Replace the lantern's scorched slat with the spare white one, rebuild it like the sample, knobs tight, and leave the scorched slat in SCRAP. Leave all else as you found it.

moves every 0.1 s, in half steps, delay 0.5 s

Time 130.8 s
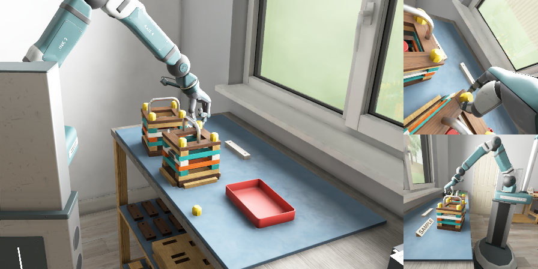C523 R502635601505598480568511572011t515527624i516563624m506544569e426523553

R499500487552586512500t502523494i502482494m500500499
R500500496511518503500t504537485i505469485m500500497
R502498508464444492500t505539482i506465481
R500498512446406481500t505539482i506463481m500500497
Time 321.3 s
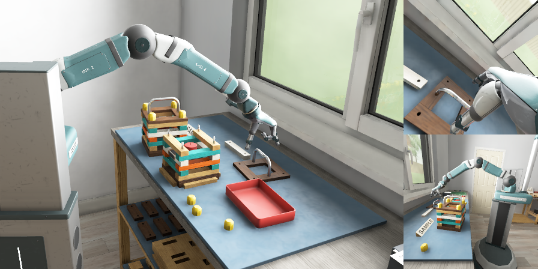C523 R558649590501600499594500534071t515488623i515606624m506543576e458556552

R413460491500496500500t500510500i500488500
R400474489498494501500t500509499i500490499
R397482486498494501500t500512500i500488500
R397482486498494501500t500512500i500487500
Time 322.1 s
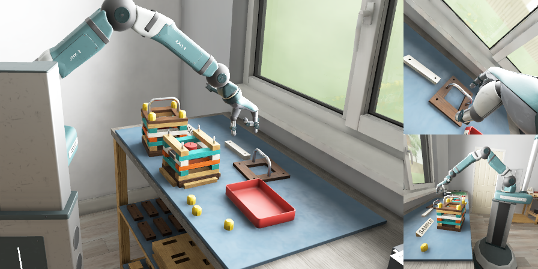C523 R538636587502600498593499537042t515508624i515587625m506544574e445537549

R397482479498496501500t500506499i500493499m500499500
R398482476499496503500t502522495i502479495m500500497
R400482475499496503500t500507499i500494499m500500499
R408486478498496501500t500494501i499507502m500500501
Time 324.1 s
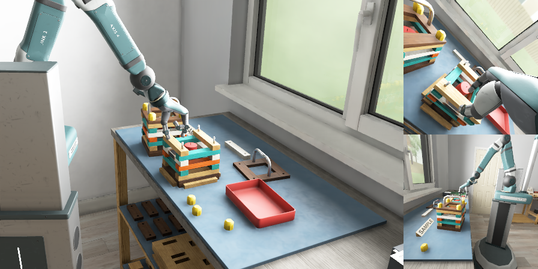C523 R483638575502600497589500545023t515520624i515573626m506543574e410512539

Rt500505500i500494500
hold
Rt500505500i500494499
Rt500504500i500494499
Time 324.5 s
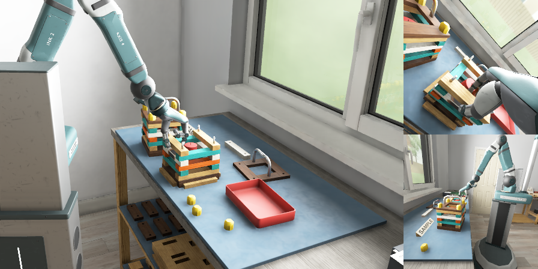C523 R483644575502600497589500545023t515520624i515573626m506543574e417515542

Rt500504500i500495500
Rt500501500i500499500
Rt500507498i501493498m500500498
Rt501513497i502488496m500500497
Rt501515496i502486496m500500497
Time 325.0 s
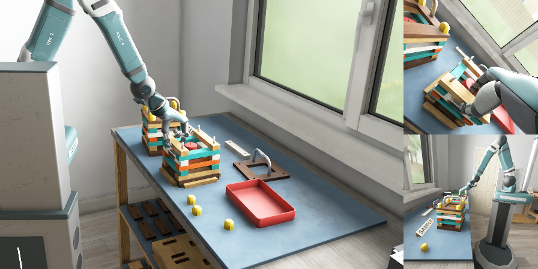C523 R483644575502600497589500545015t515525624i515566625m506543574e417515542

Rt501516496i502485496m500500497
Rm500500497
Rm500500497
Rm500500497
hold
Rm500500497
hold
Rm500500497
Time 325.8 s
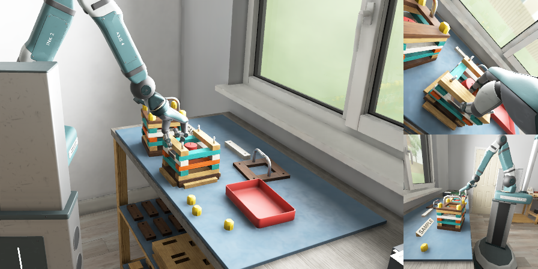C523 R483644575502600497589500545012t515527624i515564625m506544570e417515542

R500498500
R500482500
R500462500m500501498
R499450498
R500446500
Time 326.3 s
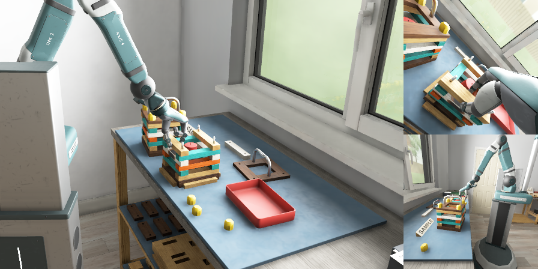C523 R483644575502600497589500545012t515527624i515564625m506544566e417515542

R505444497
R514448488500504500500
R535476465500512500500
R558510443500520500500
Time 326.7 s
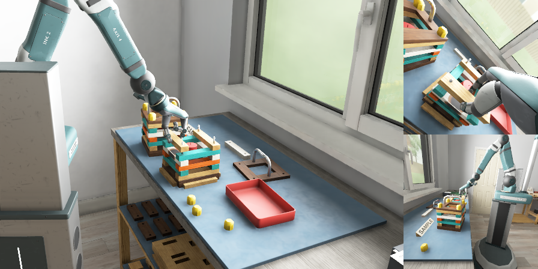C523 R483638575502600497589500545012t515527624i515564625m507544563e413514540

R568528429500522500500
R566530421500522500500
R560526417500522500500
R556526415500522500500
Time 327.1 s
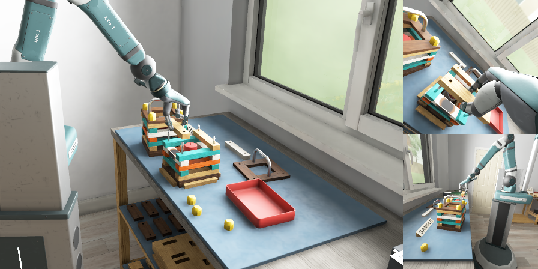C523 R485627573502600497590499543013t515527624i515564625m507545562e404510536

R554528411499522498500
R550530409499520498500
R544538410499520498500
R535550415500518500500
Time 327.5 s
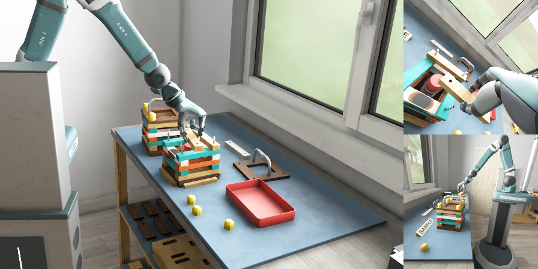C523 R498633558501600497596500528013t515527624i515564625m507545562e413513535

R525570434500514500500
R516586455499510498500
R509594475
R503594489
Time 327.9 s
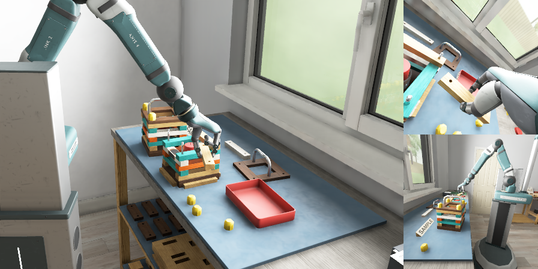C523 R509639540500600497599500512013t515527624i515564625m507545562e424517531

R500576496
R499556498
R497538499
R497526499t501512497i502489497
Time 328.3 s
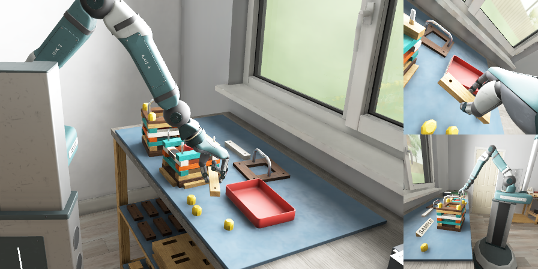C523 R514655529500600497600500503013t515527624i515564625m507545562e437526527

R500512500t500504499i500496499
Rt500499500i500501500
Rt500497500i500503500
Rt500495500i500505500
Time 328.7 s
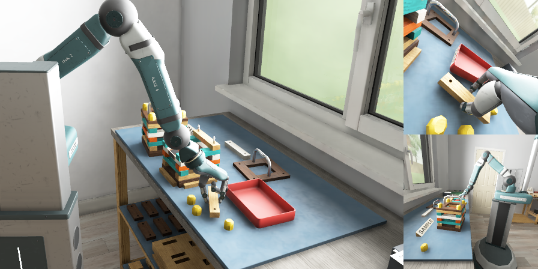C523 R515670528500600496600500503013t515527624i515564625m507545562e448536526

Rt500493500i500508500m500499505
Rt500497500i500506500m500498507
Rm500499509
Rm500500506
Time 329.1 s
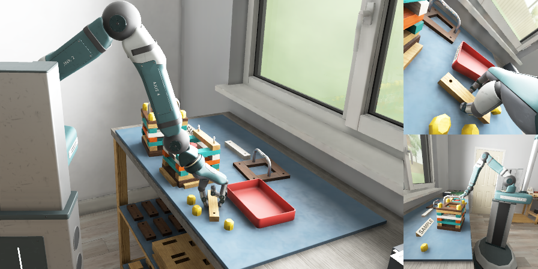C523 R515672528501600496600500503015t515525624i515566626m507545562e450539526

Rm500501505
hold
hold
R500480500
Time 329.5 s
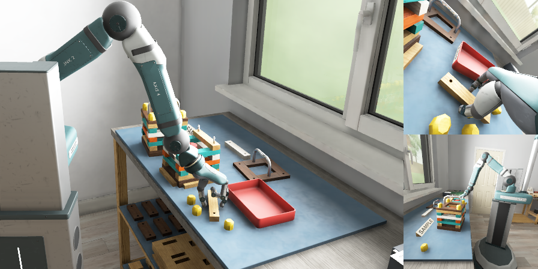C523 R515672528500600496600500503023t515520624i515573625m507543568e450539526

R500458500
R500432500
R499416503
R501412522501496502500
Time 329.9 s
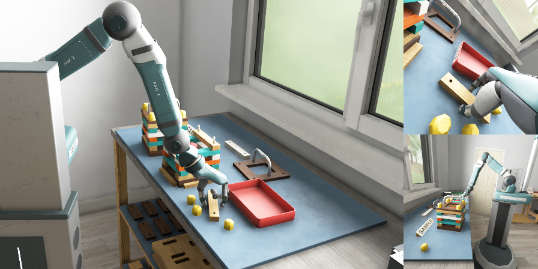C523 R515672528500600496600500503023t515520624i515573625m507544574e450539526

R503420544501490502500
R505438568500484500500
R506458586500482500500
R503468597500480500500
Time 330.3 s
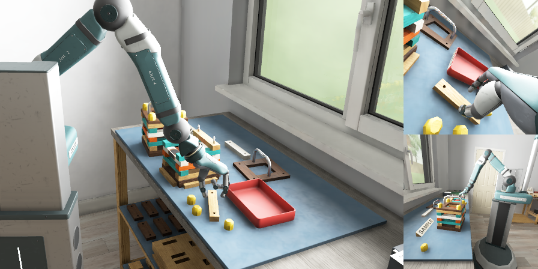C523 R515661528501600496600499503023t515520624i515573625m507544574e445533526

R498470601500480500500
R494470601501480502500
R491470601501480502500
R487470601502480499500
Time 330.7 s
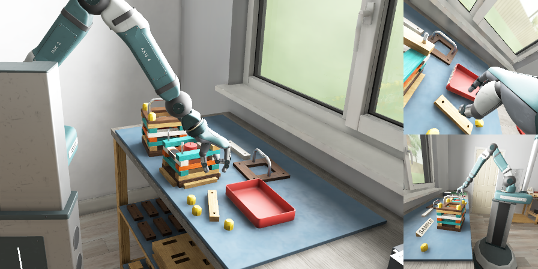C523 R515646539501600496599500511023t515520624i515573625m507544574e434524530

R481472599502480499500
R478472594500482500500
R477474588500482500500
R479480571500486500500
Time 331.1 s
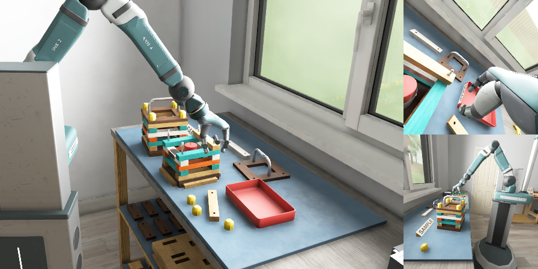C523 R515639559501600496597500526023t515520624i515573625m507544574e430521536

R484486550501490502500
R490492528
R497498511
R499500503502500499500
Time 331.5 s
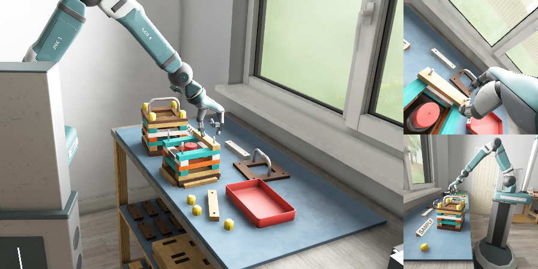C523 R511633579501600497592500540023t515520624i515573625m507544574e426520542

hold
hold
R500516500
R500530500
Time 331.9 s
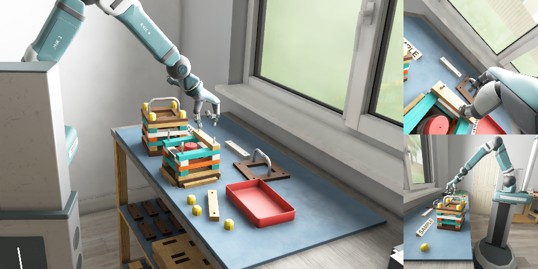C523 R509631588501600497589501545023t515520624i515573625m507544574e424519545

R501544502
R500548500
R500544500
R500534500
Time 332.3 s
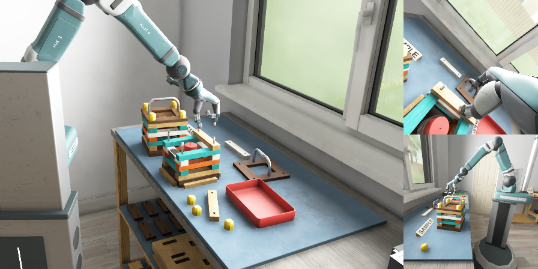C523 R509631588502600497589500545023t515520624i515573625m507544574e424519545

R500518500
hold
hold
Rt500505500i500495500
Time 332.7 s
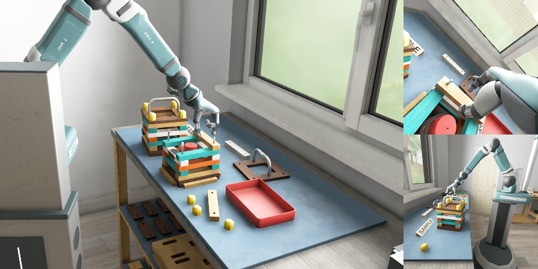C523 R509640588501600497589500545023t515520624i515573625m507544574e429523548

hold
Ri500495500
Rt500504500i500495500
Rt500504500i500495500
Rt500499500i500495500
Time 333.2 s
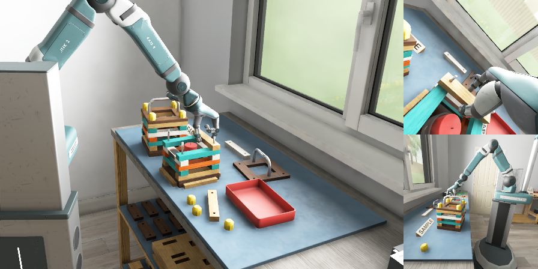C523 R509644588502600497589500545023t515520624i515573625m507544574e431525549

Rt500501500i500498500
Rt501507498i501493498m500500499
Rt501514496i501488496m500500497
Rt501517495i502485495
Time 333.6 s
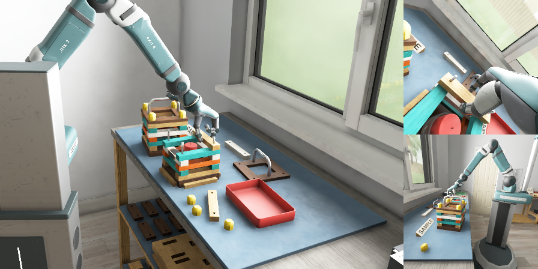C523 R509644588501600497589500545015t515525624i515567626m507544574e431525549

Rt501516496m500500497
Rm500500497
Rm500500497
Rm500500497
hold
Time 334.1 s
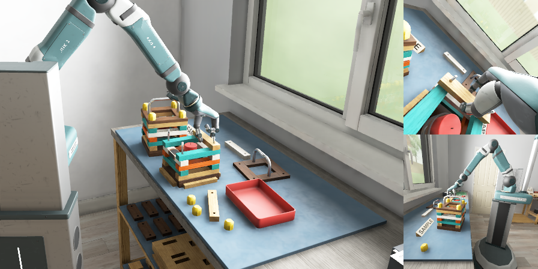C523 R509644588502600497589500545013t515526624i515564625m507544573e431525549

Rm500500497
hold
Rm500500497
hold
R500496500m500501498
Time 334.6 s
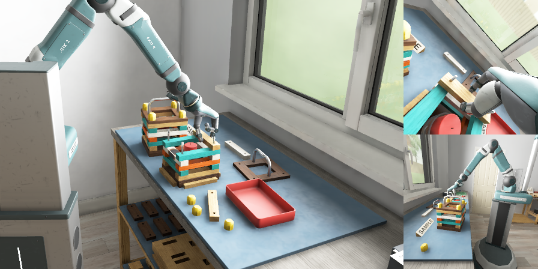C523 R509644588502600497589500545012t515527624i515564625m507544568e431525549

R500480500
R500462500
R500448500
R502442499
R510446497
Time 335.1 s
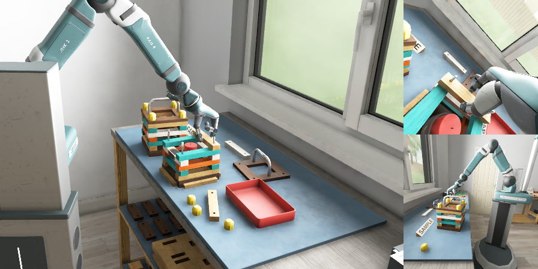C523 R509644588502600497589500545012t515527624i515564625m507544564e431525549

R526456493500504500500
R556486485500508500500
R584518474500510500500
R596534468500512500500
